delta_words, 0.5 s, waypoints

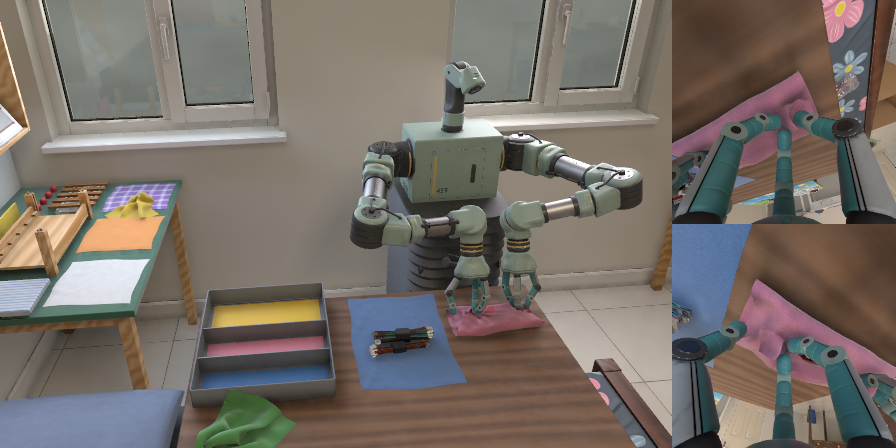R 357 930 1260, 5 95 -32, 99 0 13, 38, tips 0 -54 146, 11 7 147, -12 7 146. L 487 931 1280, 4 95 -32, 99 0 13, 15, tips 0 21 146, 10 -6 146, -12 -6 146. Base. Camera 973, -1 47 88, 100 2 0

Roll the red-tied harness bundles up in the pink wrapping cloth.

R right 0 open 1t500500500i500500500m500500501 L right 0 open 23t500533500i502499501m499500500 B500500500
